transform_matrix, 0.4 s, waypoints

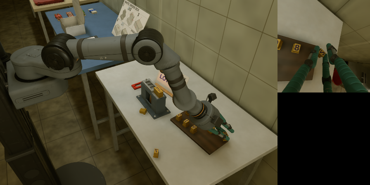R 691 -432 870, 65 -25 -72, 68 -25 69, 26. Base. Camera 100 -821 1601, 34 70 -63, 89 -45 -3
matrix: 0.351 0.676 0.648 0.691 0.936 -0.249 -0.248 -0.432 -0.006 0.694 -0.720 0.870; gripper: 0.026
base: 0.000 0.000 0.000

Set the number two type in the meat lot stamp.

matrix: 0.034 0.721 0.692 0.666 0.999 -0.025 -0.024 -0.370 0.000 0.693 -0.721 0.928; gripper: 0.000
